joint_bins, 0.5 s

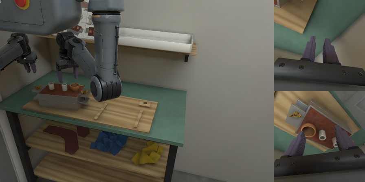R joints -9 6 -50 120 -16 -101 12, 239 46 200, 10 12 -99, -80 60 0, 72. L joints -23 -8 14 123 15 -82 -13, 334 348 160, 28 9 -96, -32 95 0, 22. Torso joints 772. Base. Camera -598 -504 651, 86 19 -47, 24 -97 5

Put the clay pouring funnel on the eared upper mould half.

127 131 121 136 128 123 135 197 128 128 128 128 128 128 128 60 128 128 128 128
